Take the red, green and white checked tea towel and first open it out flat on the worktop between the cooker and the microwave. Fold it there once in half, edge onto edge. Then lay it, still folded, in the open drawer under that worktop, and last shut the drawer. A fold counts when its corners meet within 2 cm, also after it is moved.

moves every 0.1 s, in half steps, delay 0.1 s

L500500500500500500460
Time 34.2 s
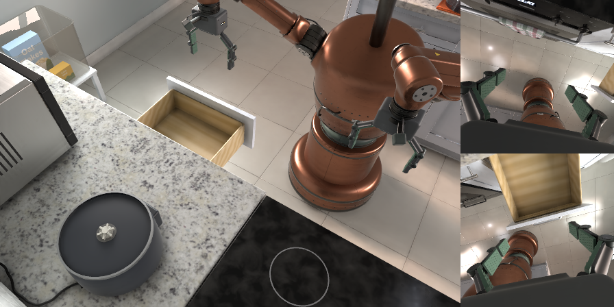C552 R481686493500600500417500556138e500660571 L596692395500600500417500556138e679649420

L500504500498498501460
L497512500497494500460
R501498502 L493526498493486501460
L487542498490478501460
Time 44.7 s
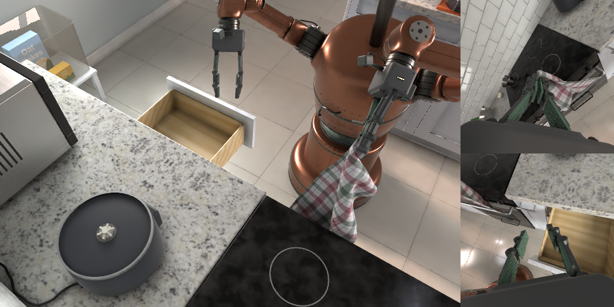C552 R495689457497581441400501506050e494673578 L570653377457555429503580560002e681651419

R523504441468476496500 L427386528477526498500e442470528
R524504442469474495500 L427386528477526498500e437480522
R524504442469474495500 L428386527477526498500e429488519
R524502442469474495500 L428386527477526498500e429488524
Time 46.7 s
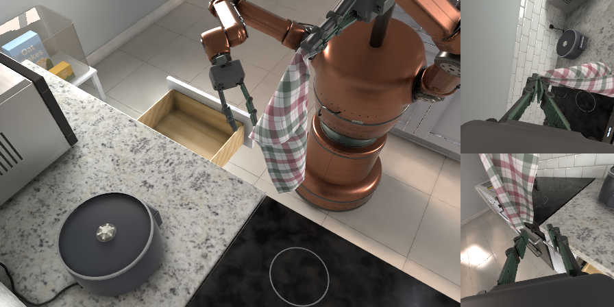C552 R506691429532542415406500465050e490679573 L535598390429534439526594523002e645640438

hold
hold
hold
hold
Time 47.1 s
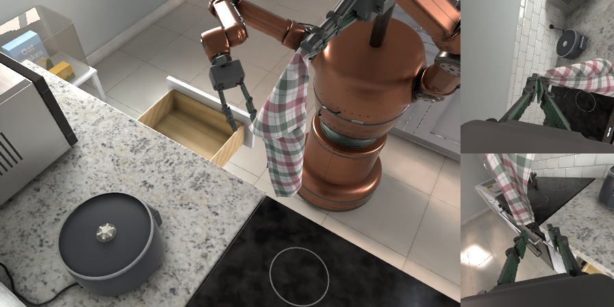C552 R506691429532542415406500465050e490679573 L535598390429534439526594523002e645640438

hold
hold
hold
hold
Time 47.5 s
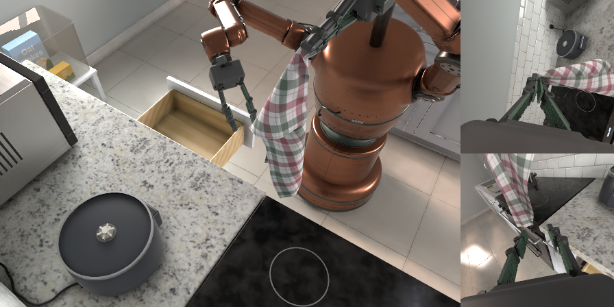C552 R506691429532542415406500465050e490679573 L535598390429534439526594523002e645640438

hold
hold
hold
hold
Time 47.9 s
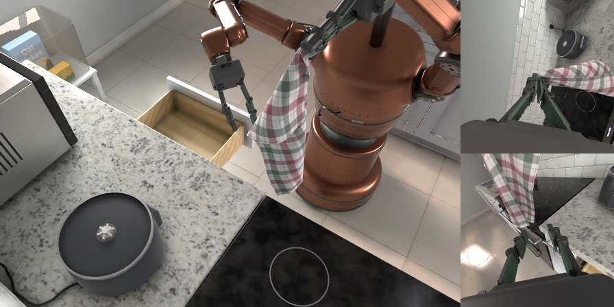C552 R506691429532542415406500465050e490679573 L535598390429534439526594523002e645640438

hold
hold
hold
hold
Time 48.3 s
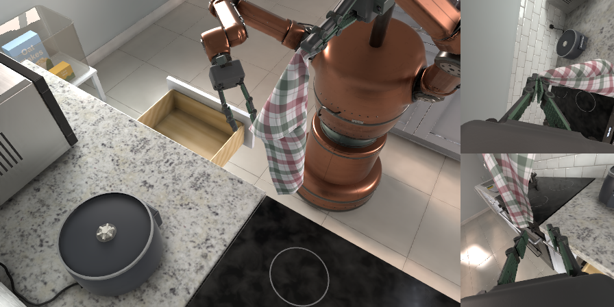C552 R506691429532542415406500465050e490679573 L535598390429534439526594523002e645640438

hold
hold
hold
hold
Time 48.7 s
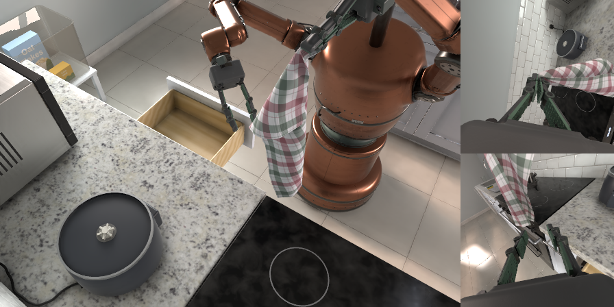C552 R506691429532542415406500465050e490679573 L535598390429534439526594523002e645640438

hold
hold
hold
hold
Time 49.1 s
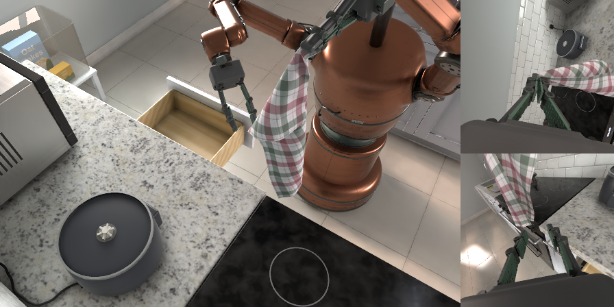C552 R506691429532542415406500465050e490679573 L535598390429534439526594523002e645640438

hold
hold
hold
hold
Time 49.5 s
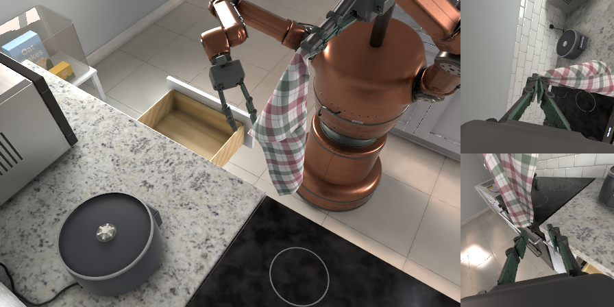C552 R506691429532542415406500465050e490679573 L535598390429534439526594523002e645640438

hold
hold
hold
hold
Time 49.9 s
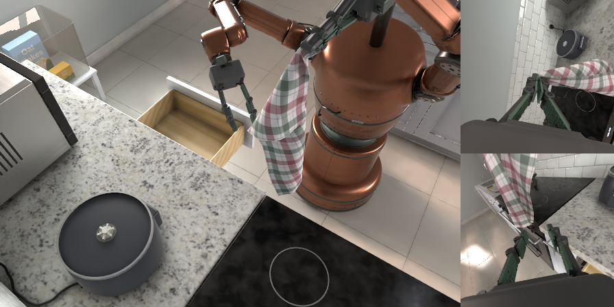C552 R506691429532542415406500465050e490679573 L535598390429534439526594523002e645640438

hold
hold
hold
hold
